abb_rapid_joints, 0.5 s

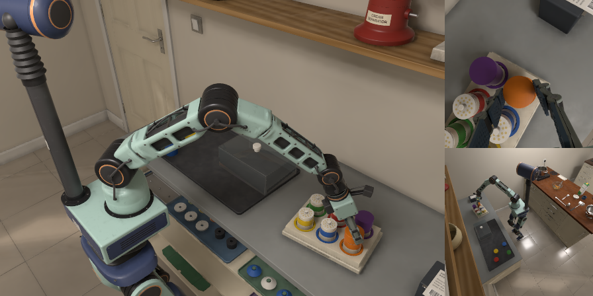R joints 55 51 12 83 -9 25 -6, 515 -486 923, 33 -23 -92, -59 -81 -1, 56. Torso joints 412. Base. Camera -310 -869 1865, 52 62 -59, 75 -66 -5
MoveAbsJ [54.8,50.6,12.0,82.8,-8.9,24.7,-5.6], vmax, fine, tool0;
g_MoveTo 56.4;
Set_torso [411.8];
Set_base [0.0,0.0,0.0];

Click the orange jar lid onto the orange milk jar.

MoveAbsJ [53.2,54.3,10.8,78.4,-9.2,28.2,-5.0], vmax, fine, tool0;
g_MoveTo 46.9;
Set_base [-0.1,-0.1,0.0];
